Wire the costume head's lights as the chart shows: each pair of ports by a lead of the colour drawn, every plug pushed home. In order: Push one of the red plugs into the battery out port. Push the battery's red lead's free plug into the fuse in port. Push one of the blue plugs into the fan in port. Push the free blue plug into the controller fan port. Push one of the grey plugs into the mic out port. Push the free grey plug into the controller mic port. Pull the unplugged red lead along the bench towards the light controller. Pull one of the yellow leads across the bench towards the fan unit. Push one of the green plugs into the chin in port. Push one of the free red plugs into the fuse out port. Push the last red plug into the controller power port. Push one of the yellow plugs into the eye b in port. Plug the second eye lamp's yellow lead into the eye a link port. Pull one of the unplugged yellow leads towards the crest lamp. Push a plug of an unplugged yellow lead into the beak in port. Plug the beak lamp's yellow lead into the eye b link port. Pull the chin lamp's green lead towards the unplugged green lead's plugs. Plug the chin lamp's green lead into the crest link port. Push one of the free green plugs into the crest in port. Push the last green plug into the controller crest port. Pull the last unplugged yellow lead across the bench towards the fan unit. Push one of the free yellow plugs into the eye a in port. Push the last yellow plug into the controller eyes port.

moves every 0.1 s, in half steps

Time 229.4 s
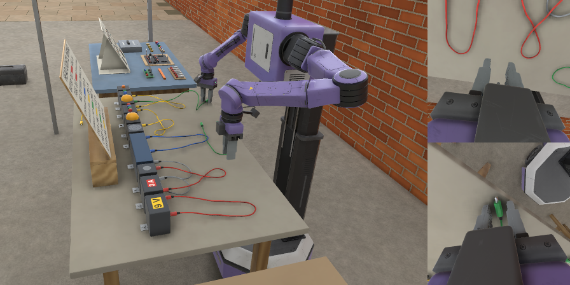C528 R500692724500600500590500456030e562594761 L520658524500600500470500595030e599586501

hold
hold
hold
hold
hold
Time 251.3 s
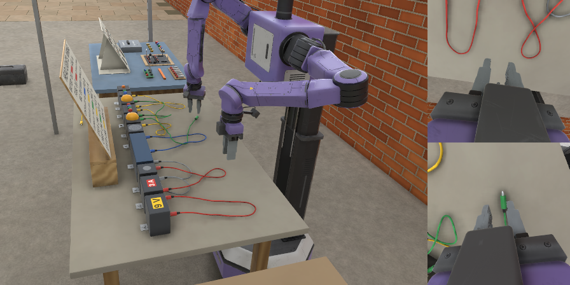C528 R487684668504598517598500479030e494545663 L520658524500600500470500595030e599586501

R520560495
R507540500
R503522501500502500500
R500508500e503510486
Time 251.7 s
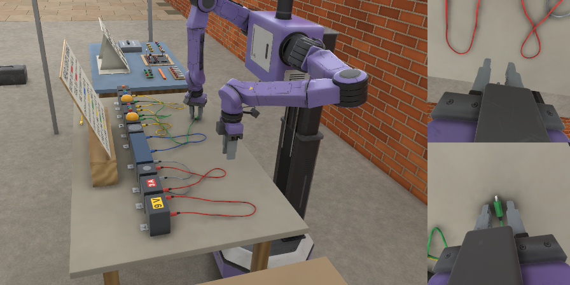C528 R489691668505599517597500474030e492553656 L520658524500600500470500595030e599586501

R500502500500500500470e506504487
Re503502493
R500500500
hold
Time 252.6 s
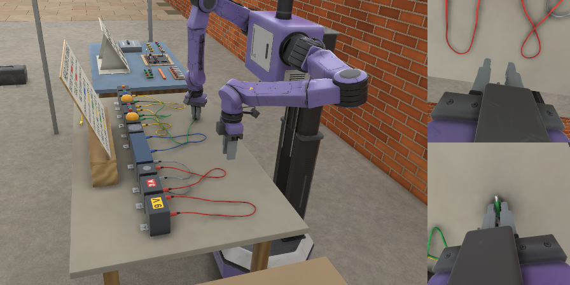C528 R489691667505599517597500474011e493552655 L520658524500600500470500595030e599586501

R491416477500484500500
R483414452500464500500e549426512
R470440424500442500500e542454493
R461470402500426500500e529486478
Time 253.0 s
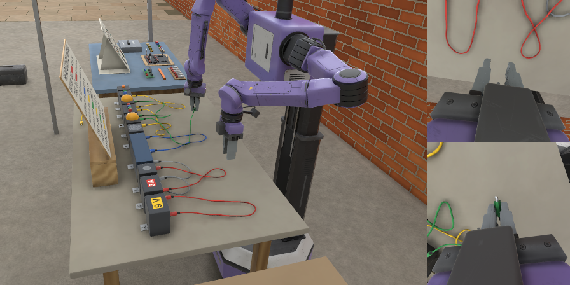C528 R486676661501599517600500492011e501540657 L520658524500600500470500595030e599586501

R455492387500418500500e509510476
R452498382500414500500e496520482
R452500382500414500500e487524487
R453500384500414500500e484530489
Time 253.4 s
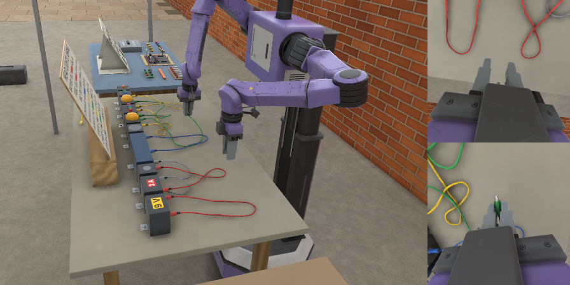C528 R478675641493598516591500542011e501542654 L520658524500600500470500595030e599586501

R454500383498414501500e480534494
R456500382498414501500e468540505
R455500380498414501500e457550514
R453500381498414501500e456558513
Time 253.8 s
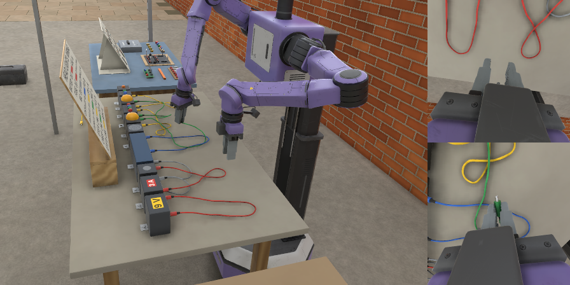C528 R470675620486598510557499582011e496549654 L520658524500600500470500595030e599586501

R453498384498414501500e462562507
R454498383498414501500e468568501
R456500382498414501500
R457504383498418501500
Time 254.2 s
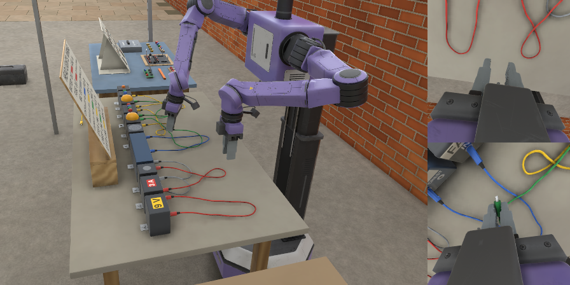C528 R462675599483598502508500600011e489561655 L520658524500600500470500595030e599586501

R454520397498428501500
R453536416498444501500
R458546446498466501500
R468544470
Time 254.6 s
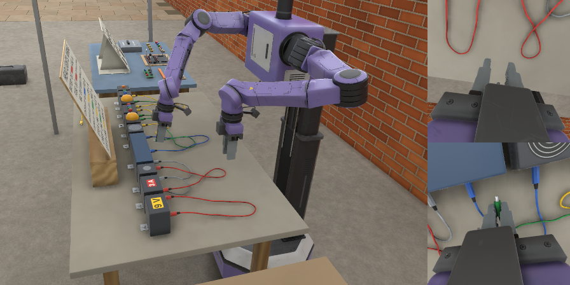C528 R454680584483598496472500596011e488578651 L520658524500600500470500595030e599586501

R481530488
hold
R499504498500500500500
hold
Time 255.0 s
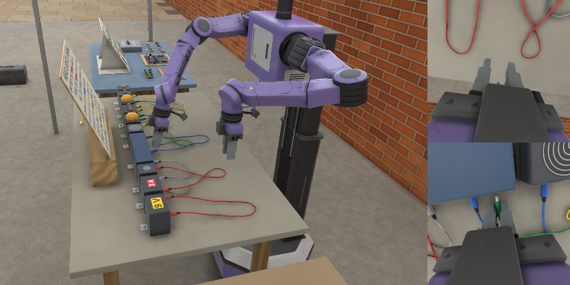C528 R451684582483598495470500595011e489583649 L520658524500600500470500595030e599586501

hold
R493500500
R485500498
R480500498
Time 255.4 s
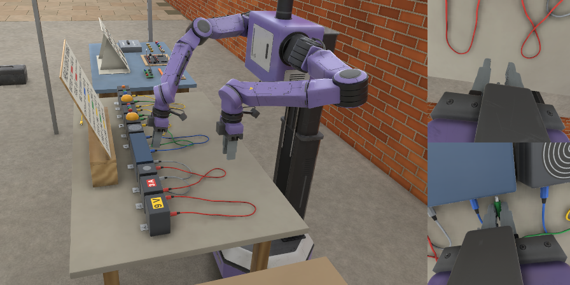C528 R450684582483598495470500595011e489584649 L520658524500600500470500595030e599586501

R481500495
R481500495
R482500494
R482498494498500501500
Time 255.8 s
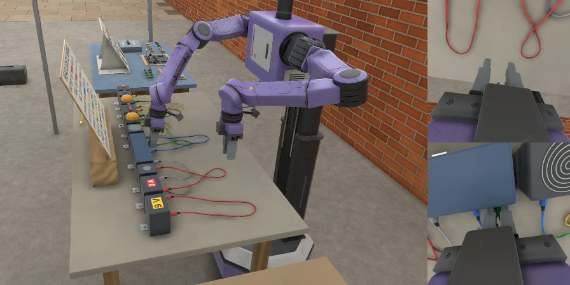C528 R447684582484599495470500595011e490588648 L520658524500600500470500595030e599586501

R480498494
hold
hold
hold
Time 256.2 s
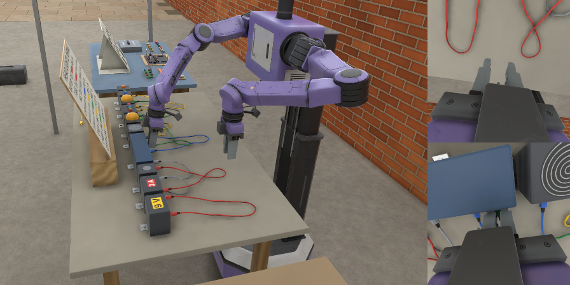C528 R447684581485599495470500595011e491590648 L521658525500600500470500595030e599586501

hold
R481500493
R479500492
R479500492
hold
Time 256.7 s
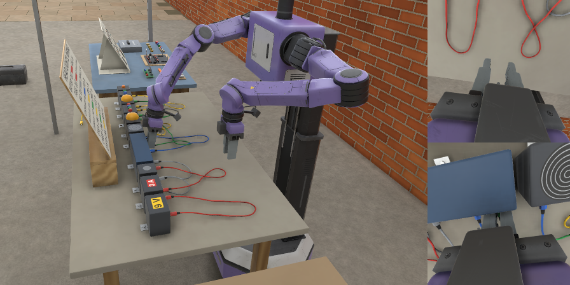C528 R445684581485599495470500596011e491591647 L521658525500600500470500595030e599586501

hold
hold
R484500493
R481500493
hold
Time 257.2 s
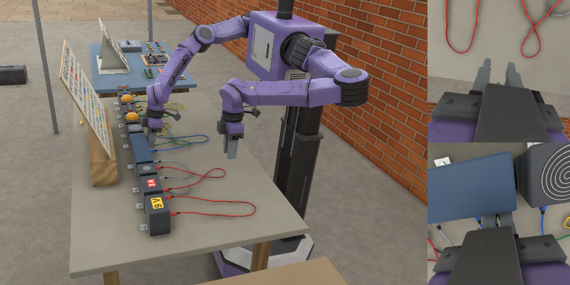C528 R445684581485599496470500595011e491591647 L521658525500600500470500595030e599586501

R484500493
R490500495
R496500498498500504516
R498500497
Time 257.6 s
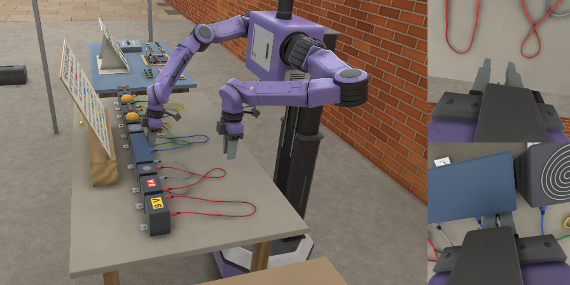C528 R445684581484599495470500596011e491590647 L520658525500600500470500595030e599586501

hold
hold
hold
hold
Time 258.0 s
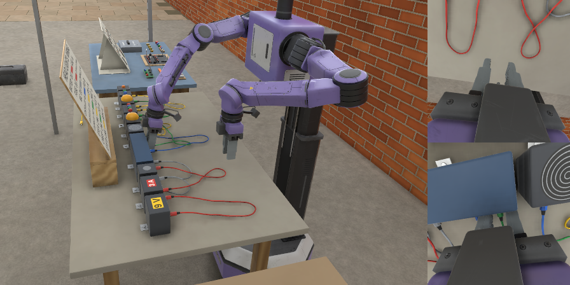C528 R445684581483598495470500595027e491589647 L520658524500600500470500595030e599586501

hold
hold
R499498503
R499496503
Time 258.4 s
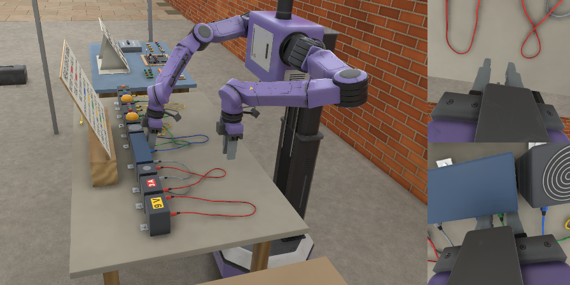C528 R445684581483598495470500595027e491589647 L520658524500600500470500595030e599586501

R501490502
R509468506e485466518
R516444518499498498504
R511434557501490497500
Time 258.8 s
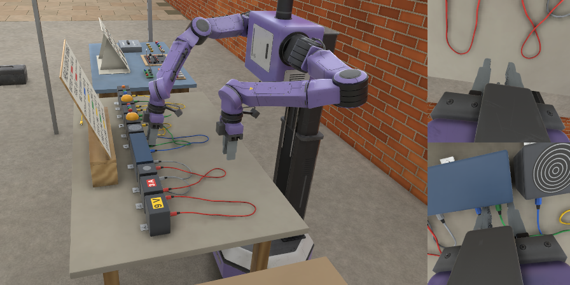C528 R447678582483598494470500595031e488584650 L520658524500600500470500595030e599586501

R501442598501482497505
R490460633502474496500e457420618
R483476649501470495505e461442632
R477486654503470493500e470460635
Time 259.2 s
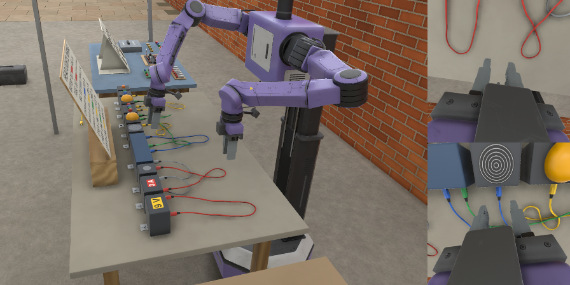C528 R445671604486599492456501590041e481569668 L520658524500600500470500595030e599586501

R477488654503470493504e482468635
R477490654504470495500e491480635
R478490656504468495505e501486635
R476490657504468495500e509494635
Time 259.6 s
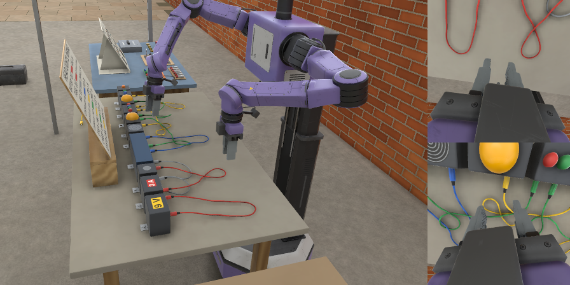C528 R441669631490599492440501580050e479564692 L520658524500600500470500595030e599586501

R475490658504470495505e517504632
R476490657505470497500e527508629
R476490657505470497504
R476490657505470497500
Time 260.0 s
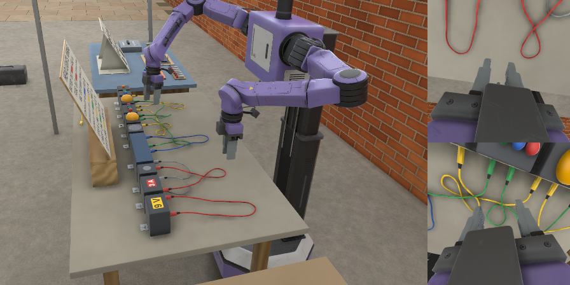C528 R436667658493599492426500568059e483565714 L520658524500600500470500595030e599586501

R476490657505470497505
R476490657505470497500e550524598
R475490656505470497505
R476490657505470497500
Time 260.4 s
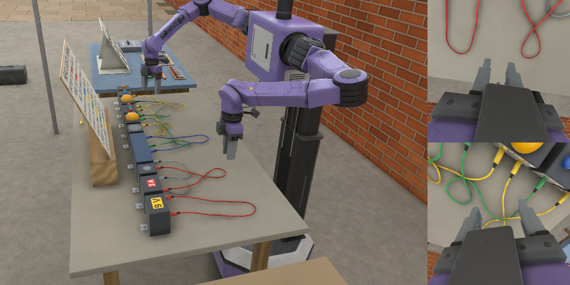C528 R432665685496600493415500553069e492569732 L520658524500600500470500595030e599586501

R475490656505470497504
R475490656505470497500
R475490656506470499505e539524544
R475490656504470500500e532528537
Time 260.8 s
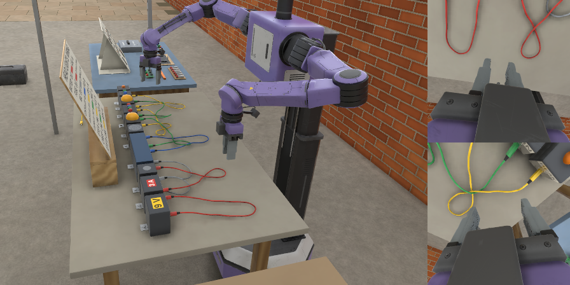C528 R428663712498600495407500536078e499572741 L520658524500600500470500595030e599586501

R475490656504470500505
R475488656506470499500
R477488654506470499504
R476490646506472499500
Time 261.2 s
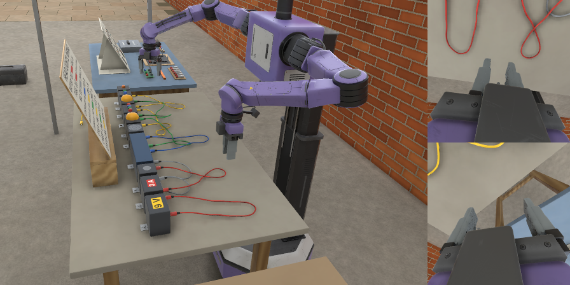C528 R424661740500600497402501519087e502576745 L520658524500600500470500595030e599586501

R477490631504474500500
R481492603504480500500
R487494571503486501500
R492496537503492501500
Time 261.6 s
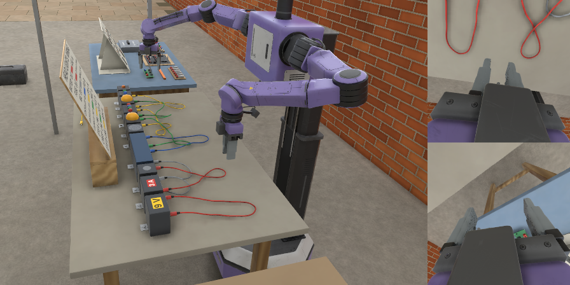C528 R421660757501600499400501507087e499578742 L520658524500600500470500595030e599586501

R495498515
hold
hold
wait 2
R500498500e505506504 L500498500
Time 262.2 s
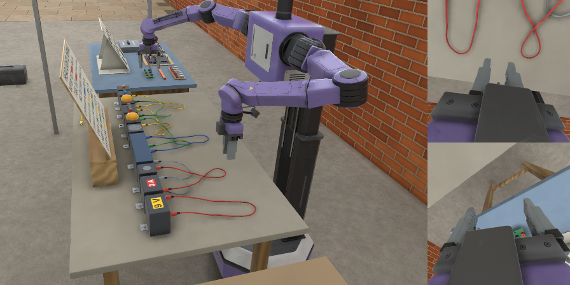C528 R421660758501600499400501506087e498579742 L520658524500600500470500595030e599586501

Re507512508 Le503514501
Re509514506 Le505524501
Re509518506 Le505532501
R500498500e509522506 Le505536501
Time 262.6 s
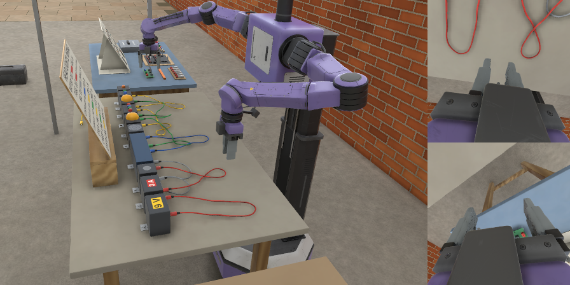C528 R421660758500600500400500507087e500581743 L520658524500600500470500595030e599589501

Re510528508 Le505540501
Re509528506 Le504542500
Re509528506 Le503542498
Re508528505 Le502542499
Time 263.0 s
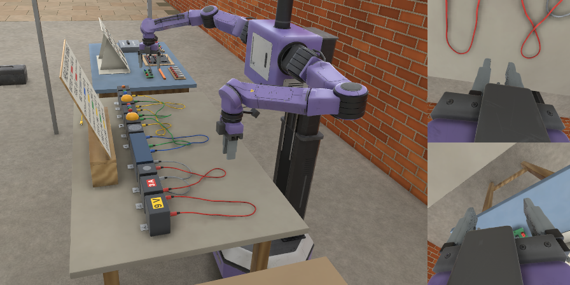C528 R421660758500600500400500507087e501586744 L520658524500600500470500595030e600596501

Re508530505 Le500540500
Re507528503 Le500536500
Re505526501 Le499534498
Re505528501 Le497536499
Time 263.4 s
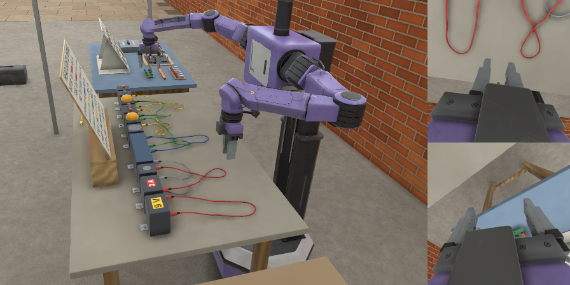C528 R421659758500600499400500507087e502591745 L520658524500600500470500595030e601603501

Re505530501 Le497538499
Re505530501 Le497536499
Re503528501 Le496534498
Re503526498 Le496534498
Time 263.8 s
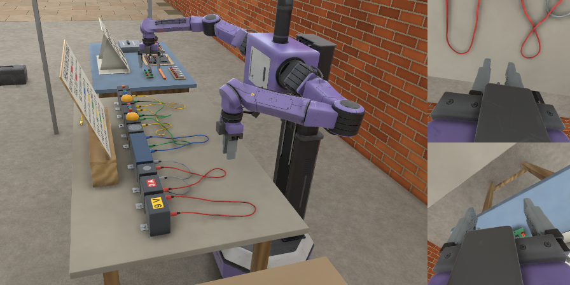C528 R421659758500600499400500506087e503596745 L520658524500600500470500595030e600610501

R500502500e502528499 L500502500e495534499
Re502522499 Le495526499
Re502512499 Le497514499
hold
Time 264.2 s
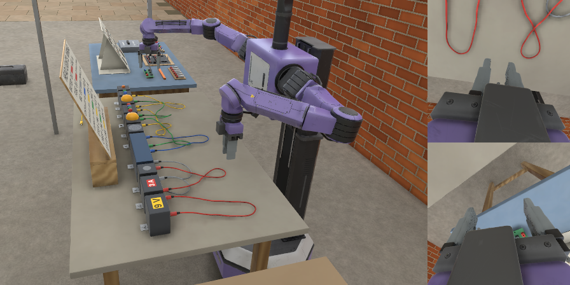C528 R420660758500600499400500506087e503600745 L520658524500600500470500595030e600614501

hold
hold
B503500505
B512500518
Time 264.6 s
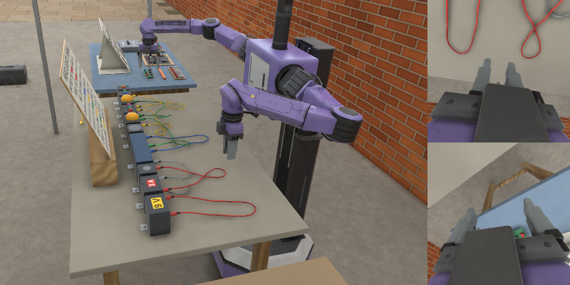C528 R419659756500600499400500506087e502600744 L521658524500600500469500595030e600614501

L499502498 B524501536
R491502494 L497504495 B535502552
R489502490 B542502561
B546503565
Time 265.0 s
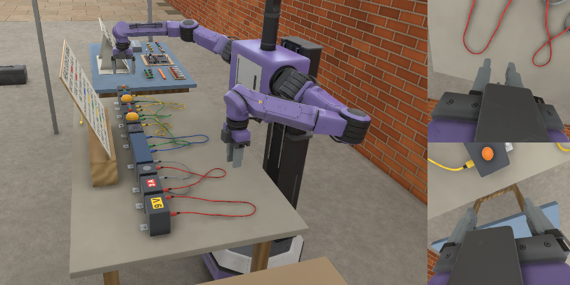C528 R387660723501600499400501490087e475600728 L524658510500600500455500589030e606615500

R501500497 B546503566
B542502562
B535502550
R504498502 B525501537
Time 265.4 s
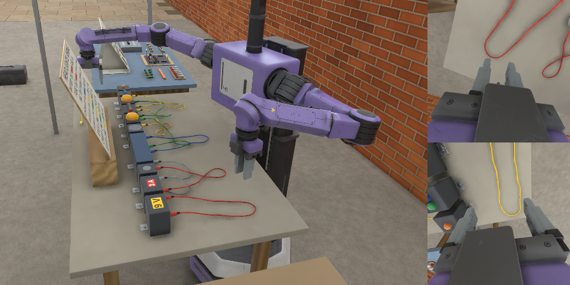C528 R359660681501600500404501473087e443600700 L531658495500600500440500580030e613615500

R506498506 B513500519
hold
R505498511 L501496506
R501498506
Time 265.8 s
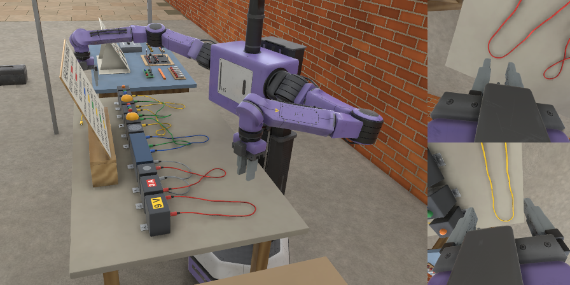C528 R357660679501600500404500471087e438600695 L532658495500600500439500579030e615615500

hold
hold
hold
hold
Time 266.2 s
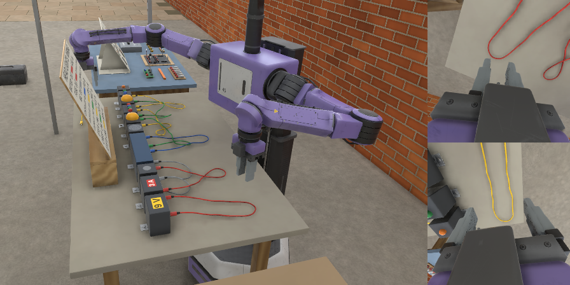C528 R357660678501600500404501471087e439600695 L531658494500600500439500579030e614614500

hold
hold
hold
R500528496500500500497
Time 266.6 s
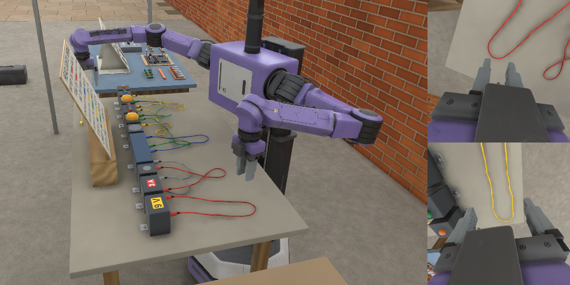C528 R357660678501600500404501471087e438600695 L531658494500600500439500579030e614614500

R499558494501500502491
R499590491501502502500
R497606490500502500496
R498612489500502500500
